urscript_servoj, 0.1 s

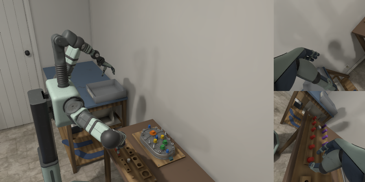R joints 113 77 24 132 17 9 -116, 310 -221 50, -1 0 -100, 50 87 0, 18, tips 13 18 105, 13 61 105, 5 37 62, -8 34 55. L joints 158 -11 -47 119 -45 -11 -11, 462 332 347, 0 0 -100, -100 0 0, 81, tips 13 10 103, 18 -89 104, 3 -89 105, -11 -90 102. Torso joints 824. Base. Camera -140 -1277 1108, 42 78 -47, 89 -46 3
servoj([1.9760, 1.3506, 0.4268, 2.3106, 0.2955, 0.1586, -2.0242]) # right
rq_move(199) # right
set_thumb([0.013, 0.018, 0.105]) # right
set_index([0.013, 0.061, 0.105]) # right
set_middle([0.005, 0.037, 0.062]) # right
set_ring([-0.008, 0.034, 0.055]) # right
servoj([2.7552, -0.1903, -0.8224, 2.0849, -0.7862, -0.1869, -0.1936]) # left
rq_move(0) # left
set_thumb([0.013, 0.010, 0.103]) # left
set_index([0.018, -0.089, 0.104]) # left
set_middle([0.003, -0.089, 0.105]) # left
set_ring([-0.011, -0.090, 0.102]) # left
set_torso([0.824])
set_base([0.000, 0.000, 0.0000])

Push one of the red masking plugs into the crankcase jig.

servoj([1.9740, 1.3447, 0.4291, 2.3108, 0.2929, 0.1608, -2.0192]) # right
rq_move(198) # right
set_thumb([0.013, 0.019, 0.105]) # right
set_middle([0.006, 0.037, 0.062]) # right
set_base([0.000, 0.000, 0.0001])
